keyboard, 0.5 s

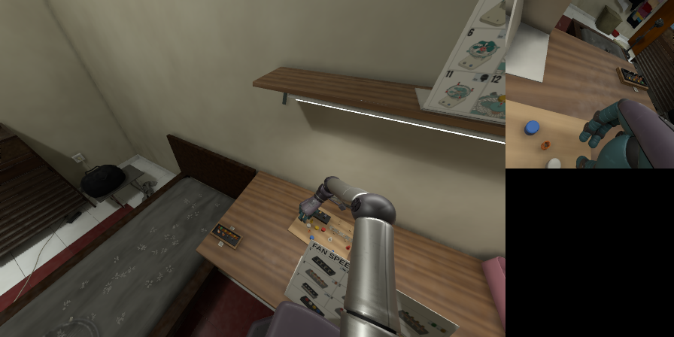R 287 813 467, 0 100 0, -89 0 -45, 17, tips 15 31 124, 24 62 126, 6 63 125, -10 40 66, -22 39 59. Base. Camera 895, 0 69 73, 100 0 0

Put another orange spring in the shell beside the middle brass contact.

> d10 f23 s19 x1
